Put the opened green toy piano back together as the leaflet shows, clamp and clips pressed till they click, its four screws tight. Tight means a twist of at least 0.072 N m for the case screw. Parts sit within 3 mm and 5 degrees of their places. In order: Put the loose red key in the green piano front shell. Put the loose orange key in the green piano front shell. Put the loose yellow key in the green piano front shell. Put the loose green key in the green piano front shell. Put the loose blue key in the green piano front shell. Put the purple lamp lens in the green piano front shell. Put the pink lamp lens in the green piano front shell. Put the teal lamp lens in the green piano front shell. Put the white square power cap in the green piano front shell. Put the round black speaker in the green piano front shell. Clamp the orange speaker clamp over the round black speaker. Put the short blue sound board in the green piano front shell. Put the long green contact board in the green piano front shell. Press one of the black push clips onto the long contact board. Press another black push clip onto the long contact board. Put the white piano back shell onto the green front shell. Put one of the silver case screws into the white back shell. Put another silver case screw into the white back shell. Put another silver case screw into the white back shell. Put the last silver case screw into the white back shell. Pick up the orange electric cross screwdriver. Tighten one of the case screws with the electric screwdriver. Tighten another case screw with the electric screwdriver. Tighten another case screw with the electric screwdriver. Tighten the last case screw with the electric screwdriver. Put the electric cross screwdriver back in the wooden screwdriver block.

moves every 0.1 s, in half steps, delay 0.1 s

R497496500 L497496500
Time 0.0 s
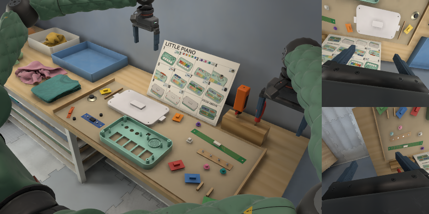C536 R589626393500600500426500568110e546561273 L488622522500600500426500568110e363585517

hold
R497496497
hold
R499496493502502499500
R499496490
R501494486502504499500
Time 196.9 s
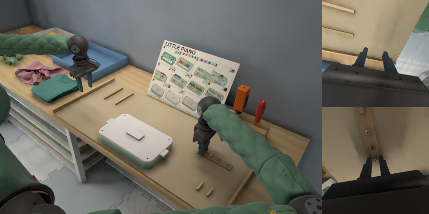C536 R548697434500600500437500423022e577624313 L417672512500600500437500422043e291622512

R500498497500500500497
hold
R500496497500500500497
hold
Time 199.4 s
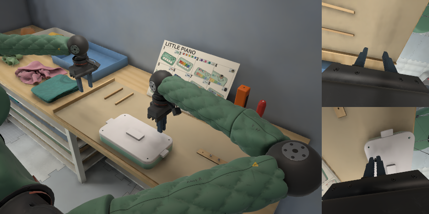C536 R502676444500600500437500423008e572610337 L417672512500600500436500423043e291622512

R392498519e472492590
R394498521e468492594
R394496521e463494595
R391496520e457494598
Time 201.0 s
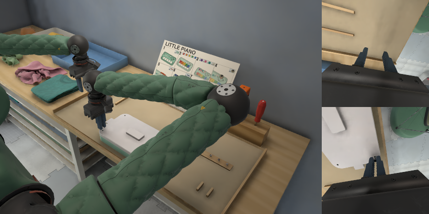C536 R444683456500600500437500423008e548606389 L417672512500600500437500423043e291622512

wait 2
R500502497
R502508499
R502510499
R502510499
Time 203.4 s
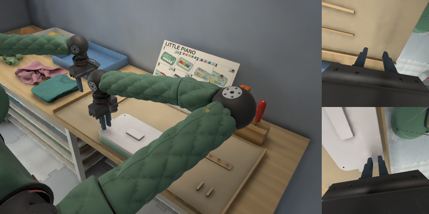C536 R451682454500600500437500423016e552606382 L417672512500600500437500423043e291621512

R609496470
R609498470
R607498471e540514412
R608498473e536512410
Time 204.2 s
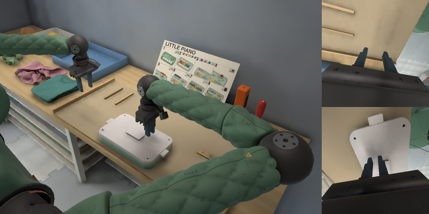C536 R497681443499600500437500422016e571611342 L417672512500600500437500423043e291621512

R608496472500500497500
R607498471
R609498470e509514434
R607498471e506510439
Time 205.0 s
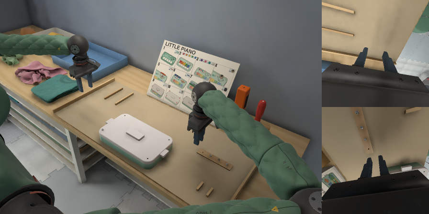C536 R544681432500600500437500422019e576617310 L417672512500600500437500423043e291622512

R542522487e502516493
R518526493
R505514496
R500502497
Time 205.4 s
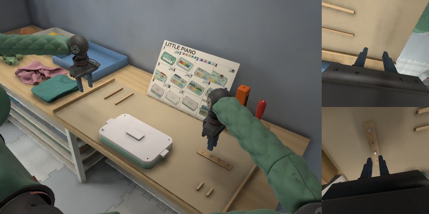C536 R554686429500600500437500422019e576620305 L417672512500600500437500423043e291622512

hold
hold
hold
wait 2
R500512497
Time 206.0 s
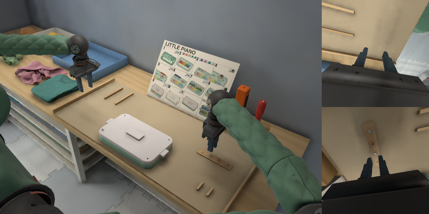C536 R554687429500600500437500422019e576620305 L417672512500600500437500423043e291622512

R500526497
R500536497
R500538497
R500532497
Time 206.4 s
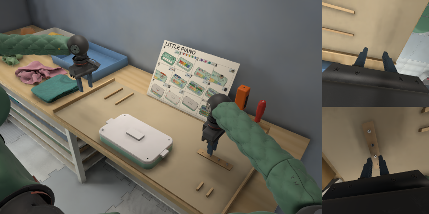C536 R554692429500600500437500422019e577622305 L417672512500600500437500423043e291622512

R500520497
R499510498
hold
hold
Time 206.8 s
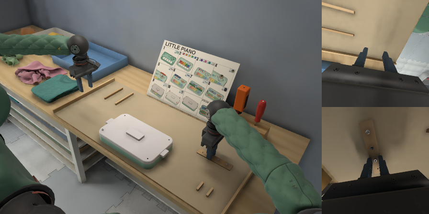C536 R554697429500600500437500422019e577625306 L417672512500600500437500423043e291622512

R500496497500500500497
R500496497500500500497
R500498497
R500498497501500502497
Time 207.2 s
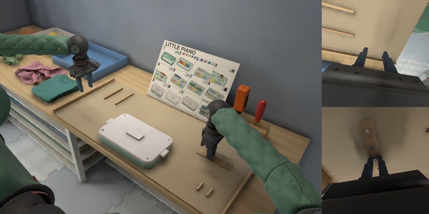C536 R554697429500600500437500422016e577625306 L417672512500600500437500423043e291622512

hold
R500498497500500500497
hold
R499498498500500500497
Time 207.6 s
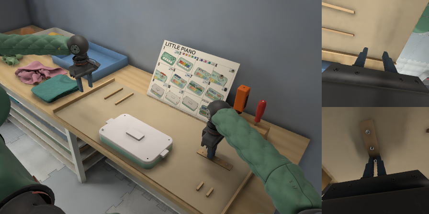C536 R555697429500600500437500422010e577625305 L417672512500600500437500423043e291622512

hold
hold
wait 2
R500480497e499490508
R500462497e498482507
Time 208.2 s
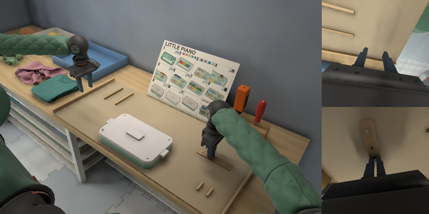C536 R554697429500600500437500422008e577625305 L417672512500600500437500423043e291622512

R499442498
R497432500
R487426506
R471432515e496470530
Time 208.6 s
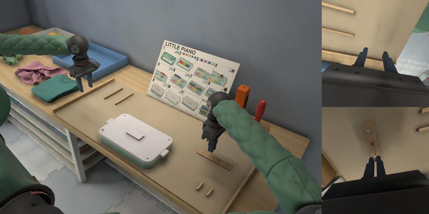C536 R554687429500600500437500422008e576620305 L417672512500600500437500423043e291622512

R444452530e496472554
R422476544e496482578
R408492553e495488589 L499498498
R407496554e492488592
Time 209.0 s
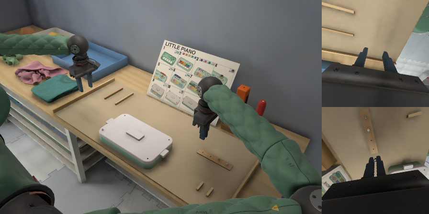C536 R543677435500600500437500422008e576614314 L417672512500600500437500423043e291622512

R407498551e489490591
R407498551
R407498551
R407498551e477494599
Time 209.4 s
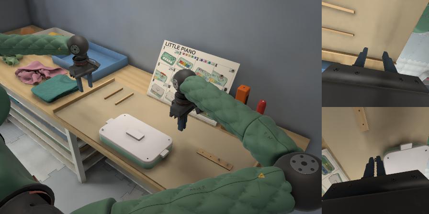C536 R523676447500600500437500422008e573611332 L417672512500600500437500423043e291622512

R405496553e475490596
R407496551e470494597
R408496550e466498598
R410498552e463498595
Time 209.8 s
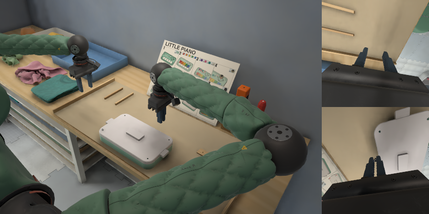C536 R503676459500600500437500422008e568608352 L417672512500600500437500423043e291622512

R408498553e457498598
R405498553e453502599
R405496553e449502597
R413498549e448504590
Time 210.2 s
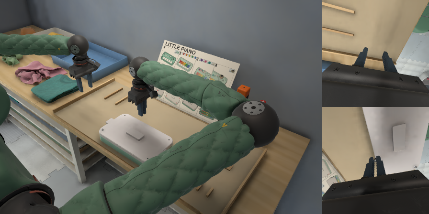C536 R483677471500600500437500422008e559606372 L417672512500600500437500423043e291622512

R426510540e455512576
R444526530e464518560
R469530516e480524538
R488526505
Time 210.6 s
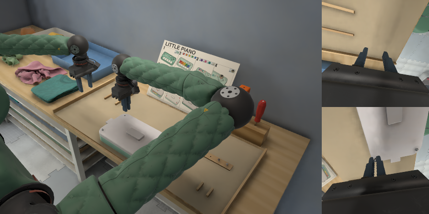C536 R466680481500600500437500422008e549607387 L417672512500600500437500423043e291621512

R499514498
hold
hold
hold
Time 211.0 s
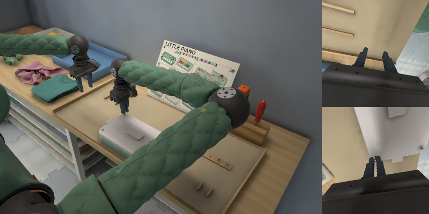C536 R465683482500600500437500422008e549609389 L417672512500600500437500423043e291621512

hold
R500498497
hold
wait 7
R499502496
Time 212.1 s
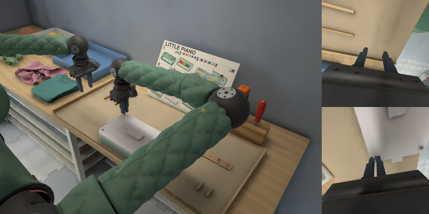C536 R465683482500600500437500422008e549609389 L417672512500600500437500423043e291621512

R499508496
R500510497
R500510497
R500510497
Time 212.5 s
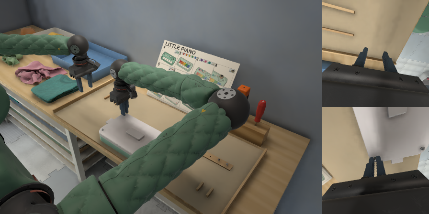C536 R465685482500600500437500422008e549610389 L417672512500600500437500423043e291621512

R500508497
hold
hold
hold
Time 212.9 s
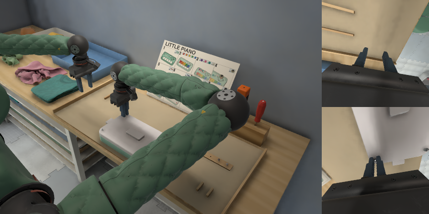C536 R465687481500600500437500422008e549611390 L417672512500600500437500423043e291621512

R500498497500500500508
hold
hold
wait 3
R502480496
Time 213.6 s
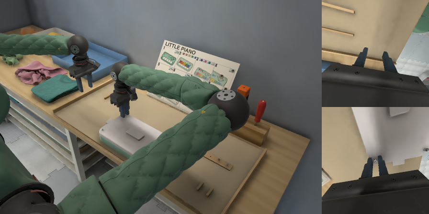C536 R465687481500600500437500422016e549611390 L417672512500600500437500423043e291621512

R508466493
R528466481
R552476466e527496458
R576486453e540498436
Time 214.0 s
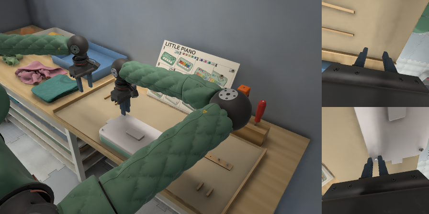C536 R467683480500600500437500422016e551609387 L417672512500600500437500423043e291621512

R589494444e548504421
R592498441
R594498440
R597498440e540514415
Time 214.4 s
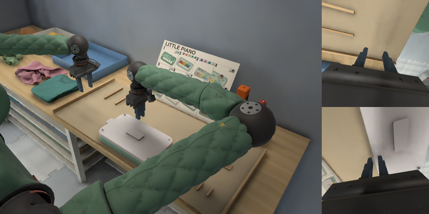C536 R485681469500600500437500422016e561609369 L417672512500600500437500423043e291621512

R595498442e536510413
R594496443e532510414
R594496440500500500503
R594496440
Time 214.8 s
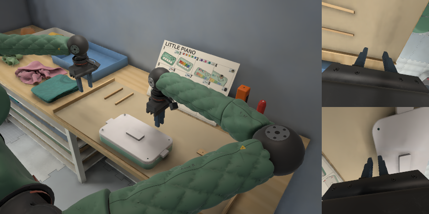C536 R506681457499600500437500422016e569611348 L417672512500600500437500423043e291622512

R594498443e520516419
R597498440e516512418
R597498440e513516420
R595498442e510518423
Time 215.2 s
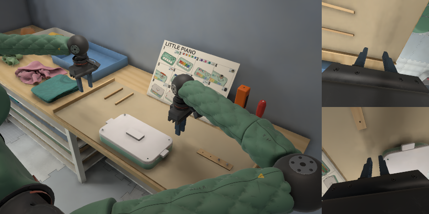C536 R527681444499600500437500422019e574613328 L417672512500600500437500423043e291622512

R592496442e507516428
R592496442e504514431
R591500443
R580508449
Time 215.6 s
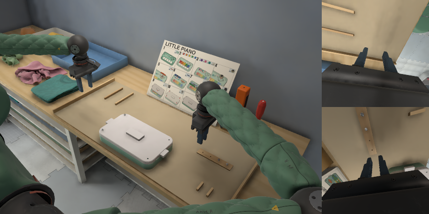C536 R547681432499600500437500422019e576616309 L417672512500600500437500423043e291622512

R564514461
R539522474
R516524488
R503514497
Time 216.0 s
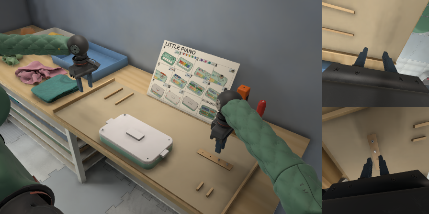C536 R561685424499600500437500422019e576620298 L417672512500600500437500423043e290622512

hold
R499498498
hold
hold
hold
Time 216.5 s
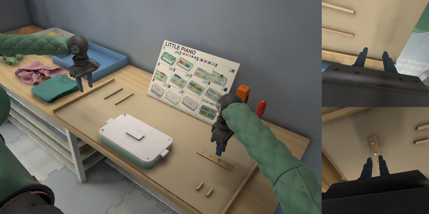C536 R561687423499600500437500422019e576621298 L417672512500600500437500423043e291622512

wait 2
R500510497e501498510
R500526497
R500536497
R499538496
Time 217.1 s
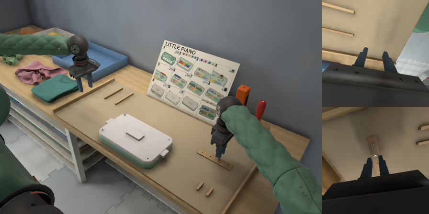C536 R561691423500600500437500422019e576621298 L417672512500600500437500423043e291622512

R499532496
R500520497
R499508498
R499500498
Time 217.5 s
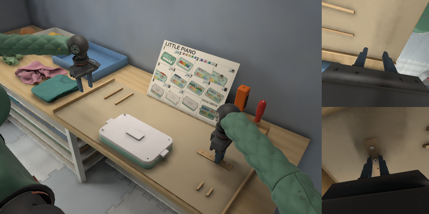C536 R562697423499600500437500422019e577625298 L417672512500600500437500423043e291622512

hold
R500498497502500499497
R500498497502500499497
hold
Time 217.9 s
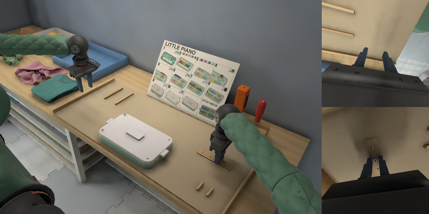C536 R561697423500600501437501422016e577625298 L417672512500600500437500423043e291622512

R499496498500500500497
hold
R499498498500500500497
hold
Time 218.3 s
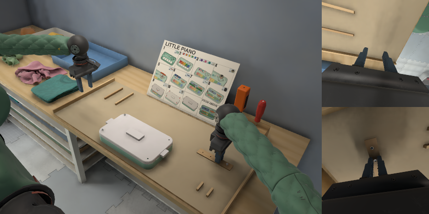C536 R561697423500600501437500422010e577625298 L417672512500600500437500423043e291622512

R500498497500500500497
hold
hold
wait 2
R499482498
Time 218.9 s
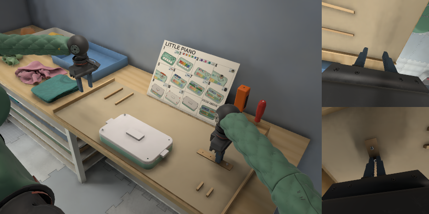C536 R561697423500600500437500422008e577625298 L417672512500600500437500423043e291622512

R499462498
R499442498e498478507
R497430497e497472508
R483426496e497472508
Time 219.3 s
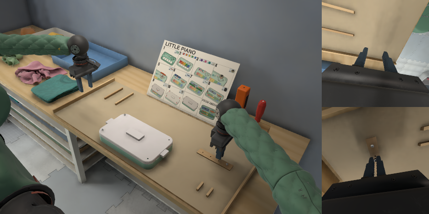C536 R561690423500600500437500422008e576622298 L417672512500600500437500423043e291622512

R465432496
R435452492
R410476491
R397492488e499488527
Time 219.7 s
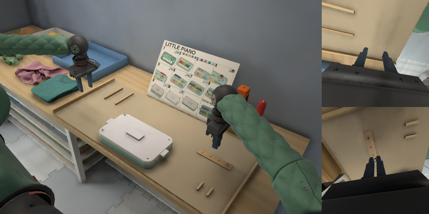C536 R554677422500600501437501422008e575617298 L417672512500600500437500423043e291622512

R395496488
R390498486
R392498488
R392498488e499486548
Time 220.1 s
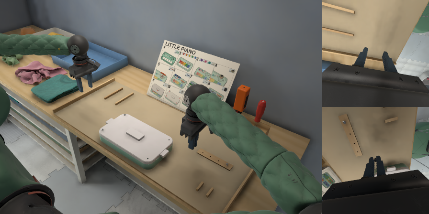C536 R531676420501600501437501422008e575614302 L417672512500600500437500423043e291622512

R392498488e498482552
R393498487e496484559
R396502487
R411512489
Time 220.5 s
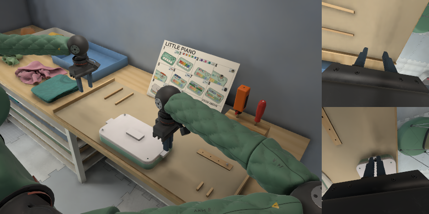C536 R508676418501600500437501422008e575610312 L417672512500600500437500423043e291622512

R435526492
R464530495
R485528495
R496514495
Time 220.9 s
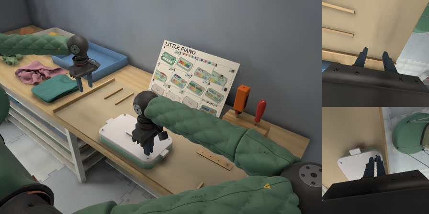C536 R493681417500600500437501422008e574610322 L417672512500600500437500423043e291622512

hold
hold
R502498499
hold
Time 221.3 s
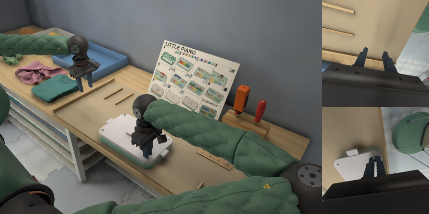C536 R492683416500600500437500422008e575611323 L417672512500600500437500423043e291622512

hold
hold
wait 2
R499504498
R499508498
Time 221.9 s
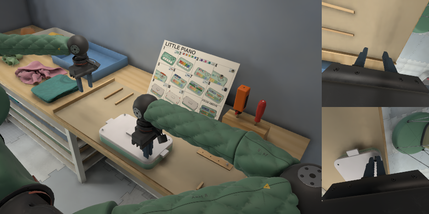C536 R493683417500600500437500422008e575612322 L417672512500600500437500423043e291622512

R499512498e501504507
R500512497
R500510497
R500508497
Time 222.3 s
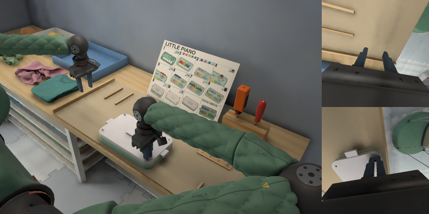C536 R492686417500600500437500422008e575612323 L417672512500600500437500423043e291622512

hold
hold
hold
R499496498500500500508
hold
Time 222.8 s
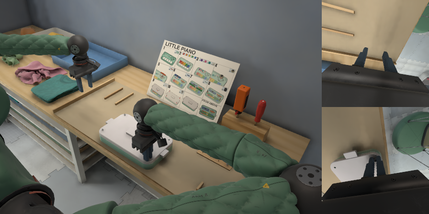C536 R492688417500600500437500422008e575613323 L417672512500600500437500423043e291622512

hold
hold
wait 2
R503482497
R509468498
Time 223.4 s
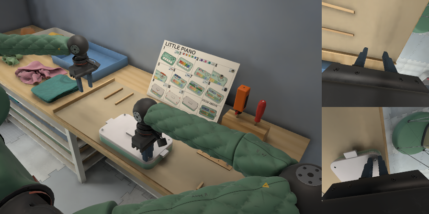C536 R492687417500600500437500422016e575613324 L417672512500600500437500423043e291622512

R533468498
R558476497
R585486498
R601494500e504512441
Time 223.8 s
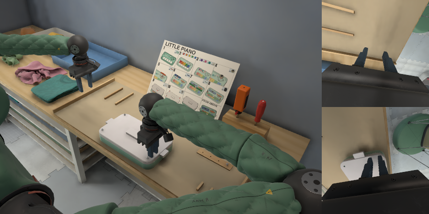C536 R499682417500600500437500422016e575612317 L417672512500600500437500423043e291622512

R608500499
R611498500500500500503
R612498498
R609498498e498510464
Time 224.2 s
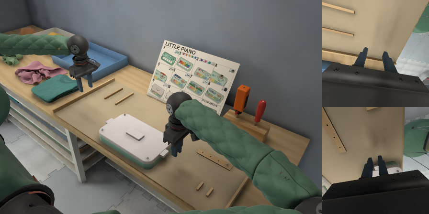C536 R522681417499600500437500422016e576615303 L417672512500600500437500423043e291622512

R611498500
R609496501
R611496500500502497500
R609500498
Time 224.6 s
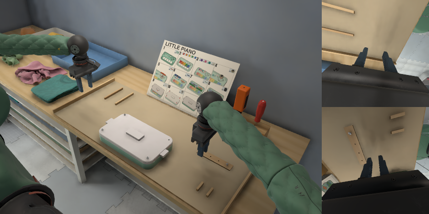C536 R546681418499600500437499422019e575618295 L417672512500600500437500423043e291622512

R594508498e502512496
R571516500e501506502
R541520499
R516522500
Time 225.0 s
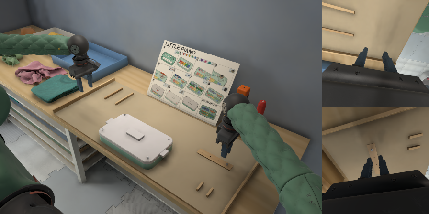C536 R566683418500600500436500423019e575620292 L417672512500600500437500423043e291622512

R504514499
hold
hold
hold
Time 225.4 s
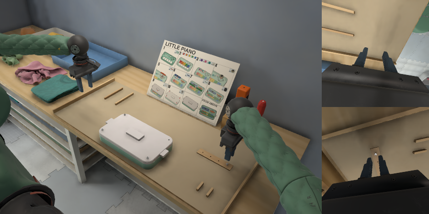C536 R568687418500600500436500423019e575621292 L417672512500600500437500423043e291622512

hold
R499498498
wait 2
R499512498
R500526497
R499536496
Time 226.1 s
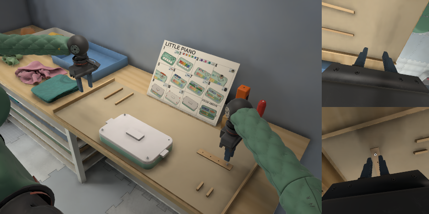C536 R568689418500600500436500423019e575622292 L417672512500600500437500423043e291622512

R499538496
R500532497
R499520498
R499510498
